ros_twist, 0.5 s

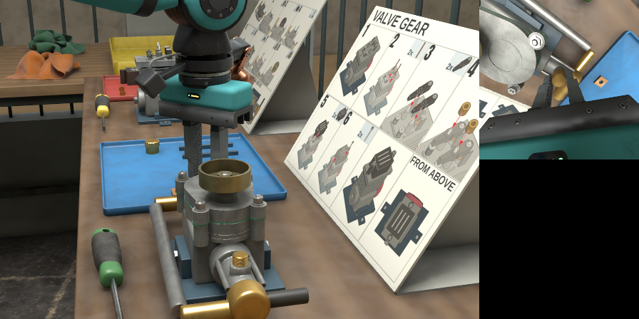R 498 125 85, 0 0 -100, -74 67 0, 24. Camera 395 -604 373, 19 92 -35, 98 -20 0

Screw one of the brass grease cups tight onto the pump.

twist: {linear: {x: 0.001, y: 0.000, z: 0.000}, angular: {x: 0.00, y: 0.00, z: -2.09}}
gripper: {position: 0.000}
